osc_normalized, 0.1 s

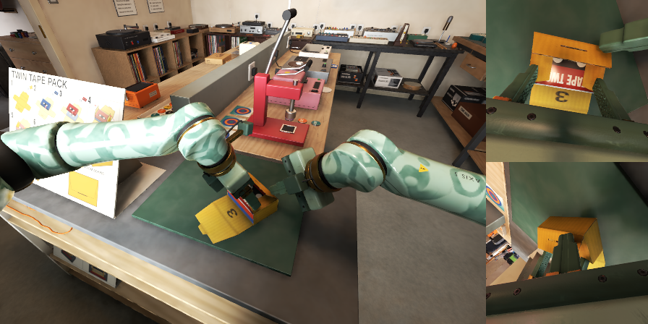R 538 6 73, 34 57 -75, -62 -47 -63, 0. L 526 79 63, 30 -30 -91, -71 -70 0, 83. Base. Camera 193 16 425, 76 15 -63, 19 -98 0

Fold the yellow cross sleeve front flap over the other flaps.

[-0.003, 0.007, -0.012, -0.066, -0.068, -0.004, 1.00, 0.000, 0.000, 0.000, 0.000, 0.000, 0.000, -0.50, 0.000, 0.000, 0.000]
